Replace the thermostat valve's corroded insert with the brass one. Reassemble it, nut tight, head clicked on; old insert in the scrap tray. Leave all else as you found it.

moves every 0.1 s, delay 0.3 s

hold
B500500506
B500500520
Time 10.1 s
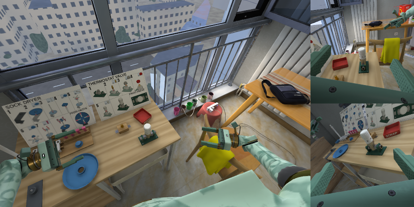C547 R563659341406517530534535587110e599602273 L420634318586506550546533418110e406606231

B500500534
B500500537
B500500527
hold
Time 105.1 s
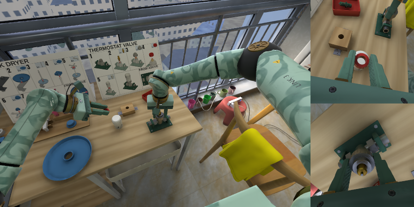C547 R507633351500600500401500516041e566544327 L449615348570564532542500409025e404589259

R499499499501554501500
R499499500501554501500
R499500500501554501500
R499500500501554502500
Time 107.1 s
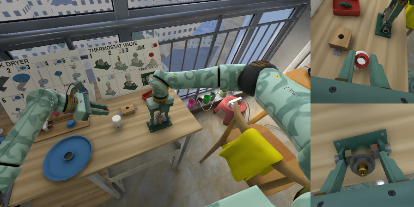C547 R506633351500600500593500537062e570554325 L449615348570564532542500409025e404589259

R502477499500500500513 L522495501
R507471497503498502500 L536494502
R513471495505495505513 L546493503
R519476493509492508500 L552492503
R521480493511490509509 L554492504
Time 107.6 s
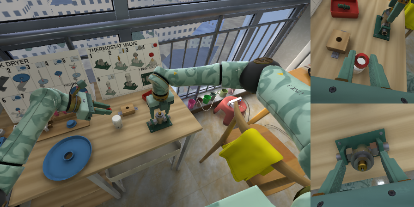C547 R507627351500600501593500537075e574550326 L455614348570564532542500409025e407590260

R519486493512489510500 L554494503
R516488494513488510507 L554497503e531505512
R514490494513488511500 L554499503
R513491495513488511500 L553502503
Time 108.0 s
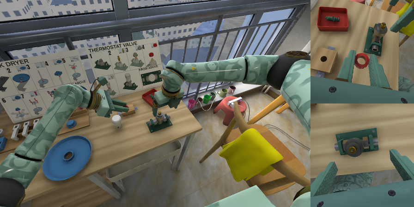C547 R514617349488598514587504548098e591546321 L476611350570564532542500409025e416591266

R512492496513489511500 L550508503
R511493495512489510500 L543514503
R511493495512489510500 L528517502
R510494496513488511500 L513516500
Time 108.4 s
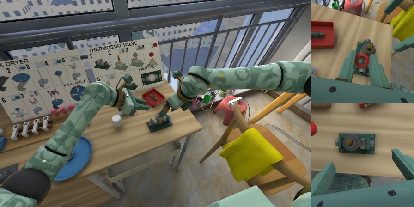C547 R520613347469591529577506564105e607547311 L498611351570564532542500409025e430591271

R509495496513489511500 L503510499
R508496495512490510500 L500504500
R506499496509492507500
R504501498506494505500
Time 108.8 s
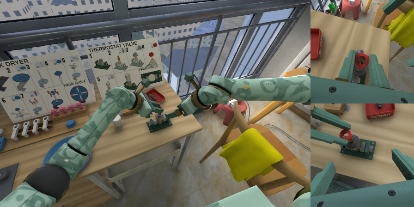C547 R525610345451578538565504576105e618548299 L509618352570564532542500409025e436592271

R502501499503497503500
hold
hold
L500500499
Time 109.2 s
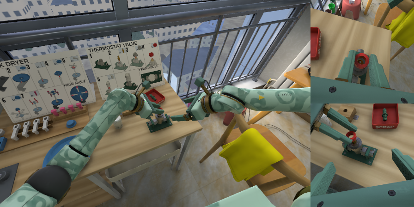C547 R527610344440569541556500583105e623548294 L509618352570564532542500409025e437592271

L500506499
L500512499500500499500
L500514500
L500511500
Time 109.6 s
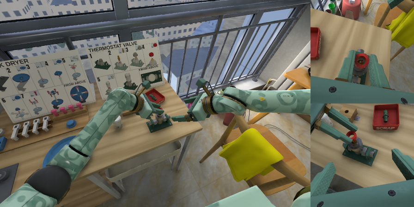C547 R527610344439568541556500583105e623548294 L509619352570564532542500409025e437593270

L499506499
L499502499
hold
hold
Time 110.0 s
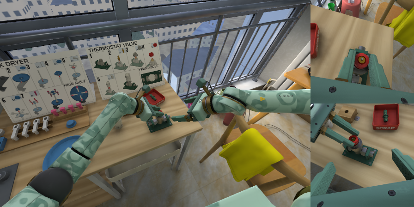C547 R527610344439568541556500583105e623548294 L509624352571563532542500409025e438594269

L499500499500500501515
L499500499500500501521
L500499500500500500500
L500497500
L500488500
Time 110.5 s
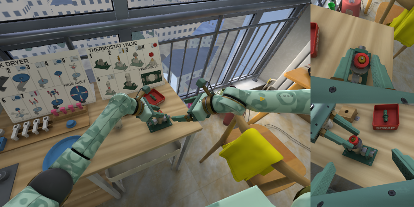C547 R527610344439568541556500583105e623548294 L509624352570564533542500409046e438594269

L496480499500498500507
L484475498501496500500
L469478497501494499506
L455487496500492499500
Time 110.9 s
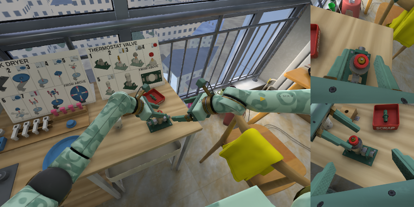C547 R527610344439568541556500583105e623548294 L508620352570563533543500410053e436593270

L447497495500491499507
L444504494500491499500
L444509494500491499504
L445513495501491499500
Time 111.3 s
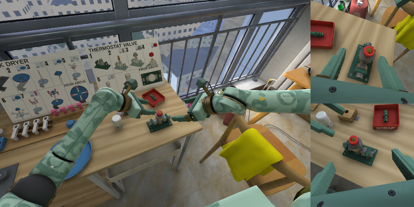C547 R527610344439568541556500583105e623548294 L492614351566563541552501415066e424595264

L446516495501491499500
L449519495501491499500
L453521496500492499500
L466520497500494500500
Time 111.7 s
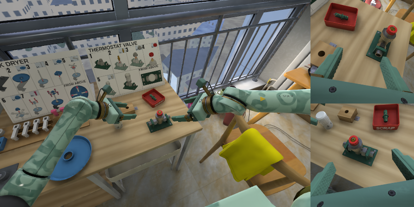C547 R527610344439568541556500583105e623548294 L469619348561561550563500422070e412598254

L479517498500495500500
L491509499
L497503499
hold
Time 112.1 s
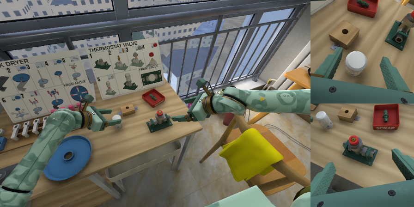C547 R527610344439568541556500583105e623548294 L454627347557561556570500429070e408600246

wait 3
L501499500
L502499500
hold
hold
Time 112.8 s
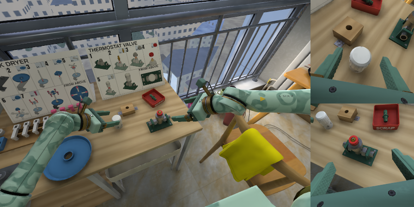C547 R527610344439568541556500583105e623548294 L453628347556561556571500429070e408600246

hold
L504506504
L509514508
L512524512
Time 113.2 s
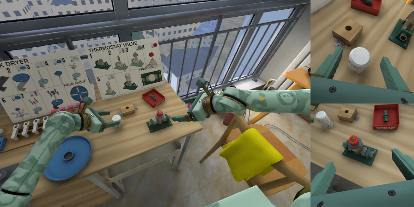C547 R527610344439568541556500583105e623548294 L453628347556561556571500429070e408600246

L511530512
L508528509
L504520505
L501510502
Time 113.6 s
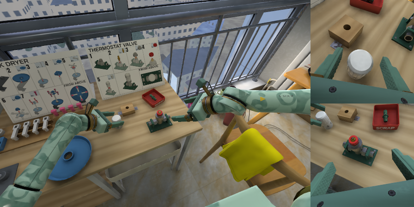C547 R527610344440568541556500583105e623548294 L458637352557560556571500429070e414602250

hold
hold
L500500499500500500460
L500500499500500500460
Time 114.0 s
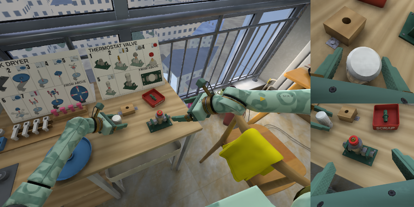C547 R527610344439568541556500583105e623548294 L459642353556560556571500429070e417602251

L500499500500500500460
L500499500500500500490
L500498500500500500490
L500492499500500500490
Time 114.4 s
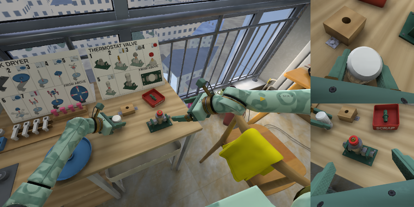C547 R527610344439568541556500583105e623548294 L459642353556560556571500429043e417602251

L500485499
L500481500
L500482500
L500489500
hold
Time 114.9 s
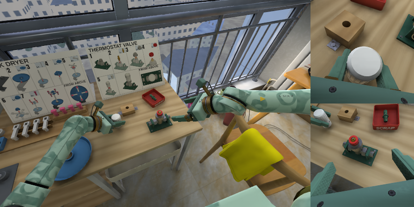C547 R527610344439568541556500583105e623548294 L459638353556561556571500429043e415602251

hold
L509493500500501500500
L519486500500503500500
L531478500500506500500
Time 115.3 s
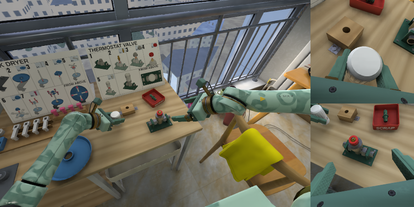C547 R527610344439568541556500583105e623548294 L459635353556561556571500429043e415601251

L540473500500508500500
L546470501500509500500
L548470501500509500500
L548471500500509500500
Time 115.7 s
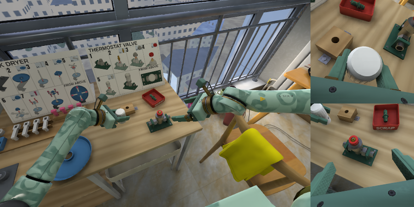C547 R527610344439568541556500583105e623548294 L470627353560561552565500424043e417600255

L549472500500509500500
L550476500500509500500
L550480501500509500500
L547489501500508500500
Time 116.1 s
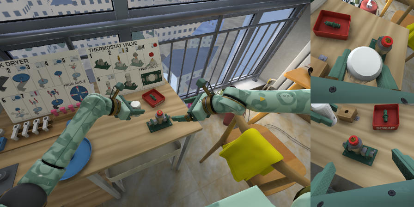C547 R527610344439568541556500583105e623548294 L490615354566561544555500417043e425596265

L541499500500507500500
L526509499500505500500
L513514499500503499500
L503511499
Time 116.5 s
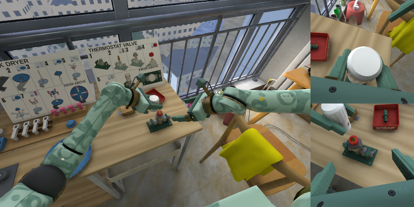C547 R527610344440568541556500583105e623548294 L510611354571561535545500410043e436591272

hold
hold
hold
hold
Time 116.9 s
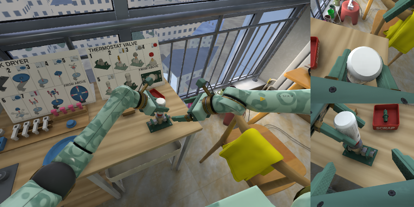C547 R527610344439568541556500583105e623548294 L513615354572560533542500409043e439591272

hold
hold
L499500500
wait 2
L500499499
hold
L500503499
L500509500
L500512500501501501500
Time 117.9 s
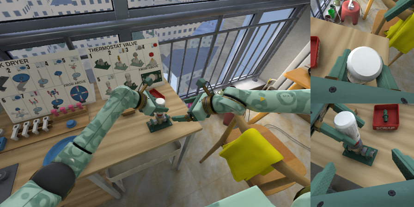C547 R527610344439568541556500583105e623548294 L513615354572560533542500409043e439591272

L500511499
L500508499500500500500
L500506499
L500504500
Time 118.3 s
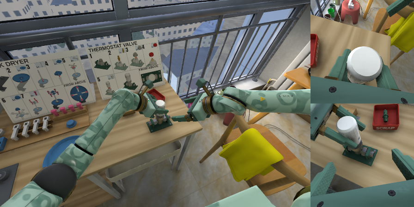C547 R527610344439568541556500583105e623548294 L513619354572561533541501409043e440592271

hold
hold
hold
L500504499
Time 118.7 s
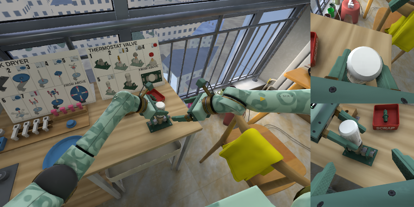C547 R527610344439568541556500583105e623548294 L513621354572560533542500409043e441592271

L500507499
L500510500
L500512500
R500500501
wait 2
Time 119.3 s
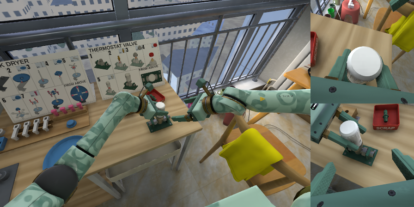C547 R527610344439568541556500583105e623548294 L513622354573560534542500409043e441593271

hold
L500502499
L500498499
hold
L500497499
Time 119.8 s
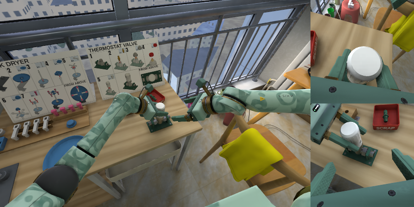C547 R527610344439568541556500583105e623548294 L513623354573560534542500409043e441593271

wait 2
L500498499500500500520
L500499499500500500526
hold
L498501499500500501507
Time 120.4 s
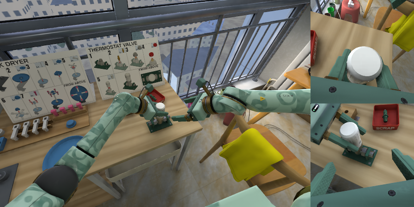C547 R527610344439568541556500583105e623548294 L513622354572560533542500409043e441593270

L493496497
L485488493500500500513
L476480488
L469473485500500500515
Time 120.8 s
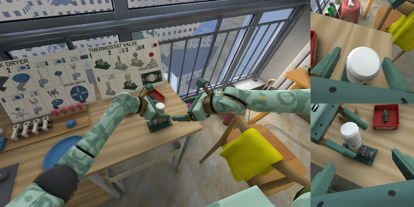C547 R527610344439568541556500583105e623548294 L513622354572561533542500409076e440593270

L464470483
L463469483
L464469483
L467471484
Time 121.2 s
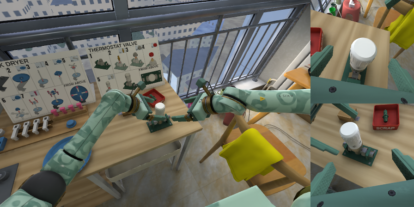C547 R527610344439568541556500583105e623548294 L502613349572561534542501409104e428594267

L474477488
L483484492
L492492495
hold
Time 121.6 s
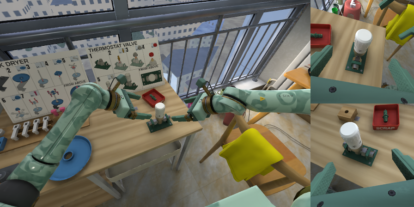C547 R527610344439568541556500583105e623548294 L488602342572561534542501409104e415592263

hold
hold
hold
hold
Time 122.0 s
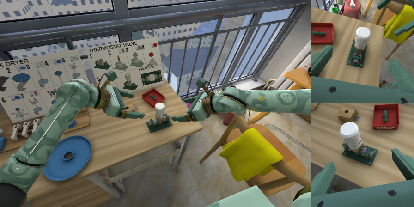C547 R527610344439568541556500583105e623548294 L485599341572561534542501409104e413592263

hold
hold
hold
hold
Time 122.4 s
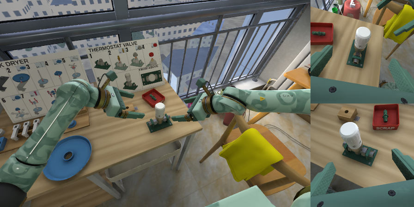C547 R527610344439568541556500583105e623548294 L485599341572561533542501409104e413592263

hold
hold
hold
hold
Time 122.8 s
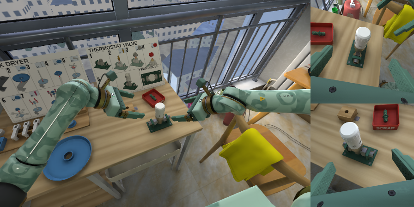C547 R527610344439568541556500583105e623548294 L485599341572561533542501409104e413592263

done
